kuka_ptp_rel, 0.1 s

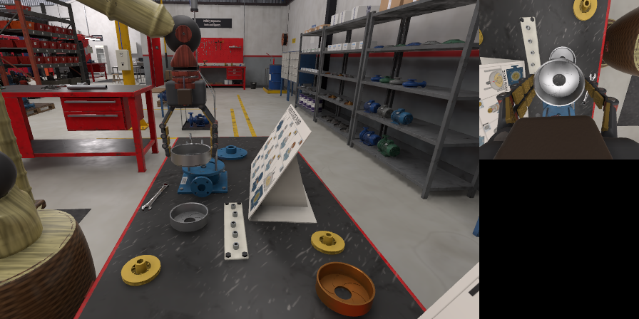R joints -7 1 7 107 -1 64 101, 505 55 203, 1 -2 -100, -100 6 -1, 104. Torso joints 51. Camera 552 -614 435, 11 93 -36, 99 -12 1

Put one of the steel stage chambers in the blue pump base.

PTP_REL {A1 -2.66, A2 0.76, A3 -0.28, A4 -1.36, A5 -0.02, A6 0.89, A7 2.66}
GRIP(98.4)
